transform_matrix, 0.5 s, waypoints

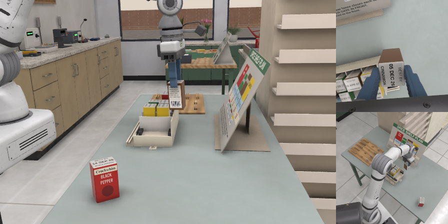R 198 -515 221, 1 -6 -100, -100 0 -1, 39. Base. Camera -710 -741 418, 92 26 -30, 26 -97 -2
matrix: -0.005 -1.000 0.008 0.198 -0.998 0.004 -0.058 -0.515 0.058 -0.008 -0.998 0.221; gripper: 0.039
base: 0.000 0.000 0.000

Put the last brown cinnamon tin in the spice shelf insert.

matrix: 0.556 -0.831 0.015 0.235 -0.828 -0.555 -0.082 -0.465 0.077 0.033 -0.997 0.240; gripper: 0.029
